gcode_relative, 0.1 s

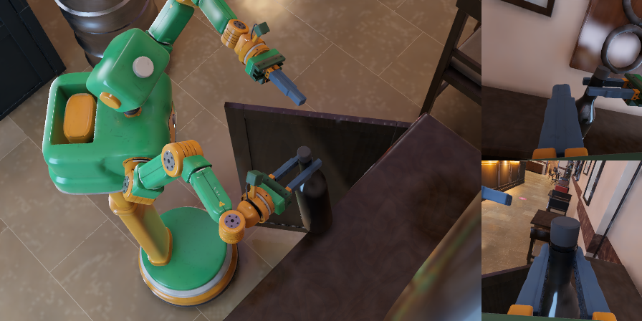R 476 -204 1462, 71 69 -18, 71 -68 17, 27. L 460 -66 1482, 61 -79 1, -74 -57 37, 0. Camera 423 -767 2712, -7 41 -91, 100 -1 -8

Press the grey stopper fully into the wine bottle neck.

T1 G91 G1 X-1.6 Y1.2 Z2.5 A1.2 B1.5 C-0.4 S0.0
T2 G91 G1 X4.4 Y22.0 Z-11.1 A-2.1 B6.0 C1.9 S0.2
